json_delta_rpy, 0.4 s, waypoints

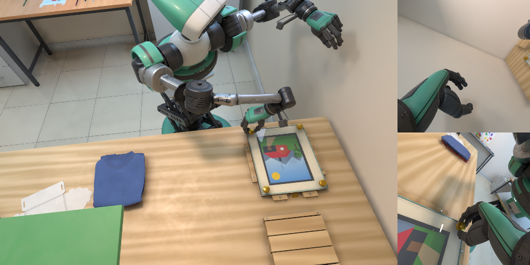R 483 35 40, 0 -1 -100, -64 -77 0, 16, tips 14 33 124, 23 65 125, 6 61 124, -10 40 59, -21 40 54. L 505 367 331, 72 24 -65, -68 42 -60, 43, tips 15 -18 125, 24 -76 125, 6 -76 125, -10 -41 66, -21 -39 60. Base. Camera 877 -461 922, -49 28 -82, 58 82 -6

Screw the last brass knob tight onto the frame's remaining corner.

{"right": {"position": {"x": 1.2, "y": -1.0, "z": 0.9}, "rotation": {"roll": 0.3, "pitch": 0.0, "yaw": -53.0}, "grip": 0.00, "thumb": {"thumb_x": 4.0, "thumb_y": 20.0, "thumb_z": -7.0}, "index": {"index_x": -1.0, "index_y": -11.0, "index_z": -3.0}, "middle": {"middle_x": -0.1, "middle_y": -8.6, "middle_z": -4.0}, "ring": {"ring_x": 0.0, "ring_y": 1.0, "ring_z": -2.0}, "little": {"little_x": 0.0, "little_y": 1.0, "little_z": -2.0}}, "left": {"position": {"x": -0.2, "y": -0.6, "z": -0.7}, "rotation": {"roll": 0.0, "pitch": 0.1, "yaw": 0.0}, "thumb": {"thumb_x": -0.5, "thumb_y": 0.5, "thumb_z": 0.5}, "index": {"index_x": 0.0, "index_y": -0.1, "index_z": 0.0}, "middle": {"middle_x": 0.0, "middle_y": -0.1, "middle_z": 0.0}, "ring": {"ring_x": 0.0, "ring_y": 0.0, "ring_z": 0.1}, "little": {"little_x": 0.2, "little_y": 0.0, "little_z": 0.1}}, "base": {"forward": -0.1, "left": -0.1, "turn_left": 0.0}}
